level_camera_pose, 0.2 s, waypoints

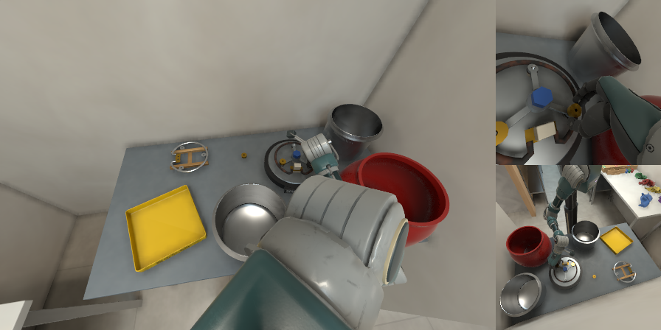R 268 630 439, 0 100 0, 69 0 72, 29, tips 16 26 124, 24 71 125, 6 71 125, -10 40 58, -22 39 53. Base. Head -48 56. Camera 734, 0 83 56, 100 0 0
R567657360500600500569500572029t500500500i500500500m500500500r500500500l500500500 B500500500 E500500

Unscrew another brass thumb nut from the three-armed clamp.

R567657360500600499595500532022t498503500i500497500m500496500r500500508l501500507
